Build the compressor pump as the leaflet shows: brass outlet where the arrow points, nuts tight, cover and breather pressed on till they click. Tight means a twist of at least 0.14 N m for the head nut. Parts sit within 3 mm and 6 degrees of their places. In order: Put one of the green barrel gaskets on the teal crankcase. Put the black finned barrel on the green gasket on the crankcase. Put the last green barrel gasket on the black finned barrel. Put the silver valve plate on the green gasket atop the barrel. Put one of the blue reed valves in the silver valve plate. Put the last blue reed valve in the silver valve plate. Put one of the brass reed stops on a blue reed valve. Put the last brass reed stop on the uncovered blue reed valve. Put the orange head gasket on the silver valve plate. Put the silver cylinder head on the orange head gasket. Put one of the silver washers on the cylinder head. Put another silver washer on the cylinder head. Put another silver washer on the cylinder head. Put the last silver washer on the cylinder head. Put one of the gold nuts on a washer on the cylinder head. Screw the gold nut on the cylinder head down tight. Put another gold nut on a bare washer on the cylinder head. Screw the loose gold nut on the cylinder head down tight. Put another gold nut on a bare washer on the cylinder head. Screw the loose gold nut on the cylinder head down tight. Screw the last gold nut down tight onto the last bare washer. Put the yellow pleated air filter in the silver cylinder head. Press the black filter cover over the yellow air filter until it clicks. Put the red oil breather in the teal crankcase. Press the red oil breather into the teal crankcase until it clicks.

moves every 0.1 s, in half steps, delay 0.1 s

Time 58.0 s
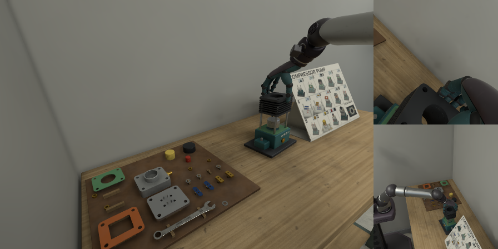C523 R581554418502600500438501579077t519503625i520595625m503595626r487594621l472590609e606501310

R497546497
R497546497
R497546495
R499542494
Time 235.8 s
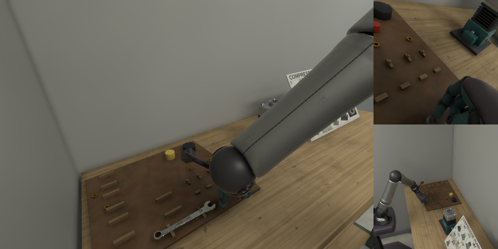C523 R518600343484598510553500585003t518533607i518557609m507544567r490541560l479541554e576487306

hold
R522478526500508500500
R542458552500516500500
R562438578500522500500
R570432587500524500500
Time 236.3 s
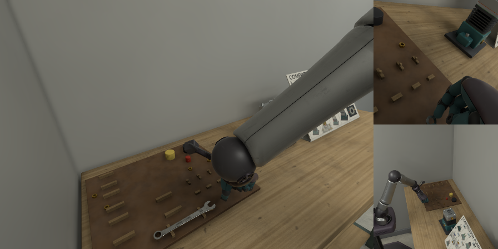C523 R521596348484598511557500582003t518533607i518557609m507544567r490541560l479541554e579486305

R571430591500526500500
R573430590500526500500
R574428592500526500500e543490499
R573428590500526500500
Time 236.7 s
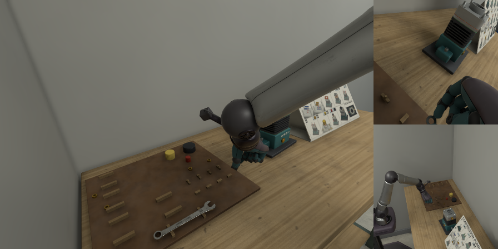C523 R533584363486598513569500573003t518533607i518557609m507544567r490541560l479541554e587483303

R574428592500526500500
R573430590500526500500
R573430590502526500500
R573430590502528500500
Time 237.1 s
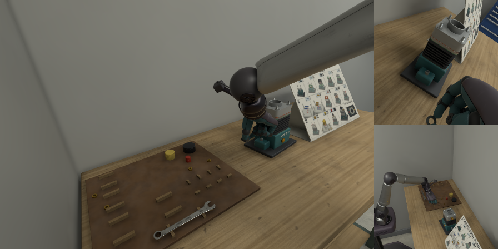C523 R546572379488598514579501561003t518533607i518557609m507544567r490541560l479541554e593481303

R574432592502528500500
R574436596500528500500
R577446598500528500500
R580454601500528500500e504524554
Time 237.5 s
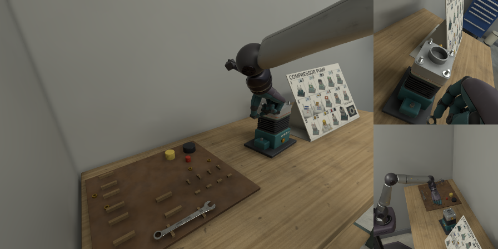C523 R558561395491598516588500547003t518533607i518557609m507544567r490541560l479541554e595482306

R582466603500528500500e502530565
R584476604502530500500e501538571
R585488606502530500500
R582498603502530500500
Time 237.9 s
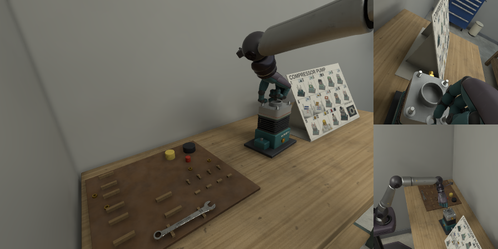C523 R572555413494598518595500532003t518533607i518557609m507544567r490541560l479541554e595487316

R574502592500526500500
R561504574500522500500
R539502547502514500500
hold
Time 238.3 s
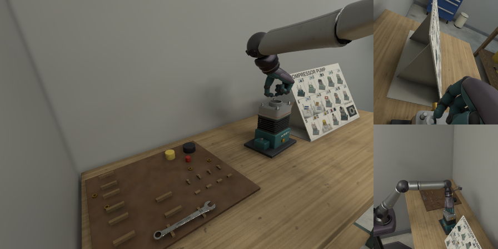C523 R584556428496598518599501517003t518533607i518557609m507544567r490541560l479541554e595496329

hold
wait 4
R500500498
hold
hold
